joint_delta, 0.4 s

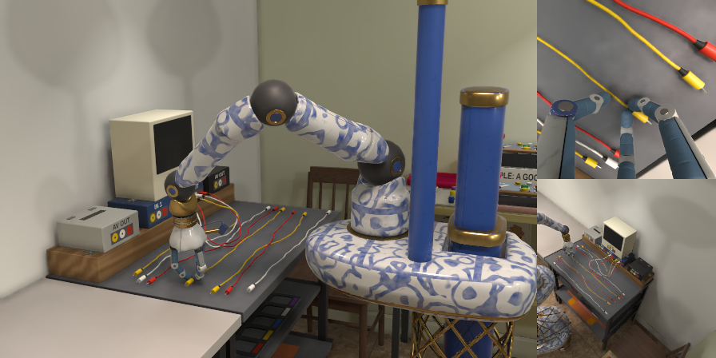R joints -57 56 -43 99 37 45 -96, 497 169 17, 1 -18 -98, -9 98 -18, 22, tips 0 -34 147, 10 5 147, -10 6 146. Torso joints 544. Base. Camera -211 1329 608, 38 -89 -25, -92 -39 -2

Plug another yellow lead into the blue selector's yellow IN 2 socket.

R502503503498501497500503t500500499i502503501m498501501 B500500500
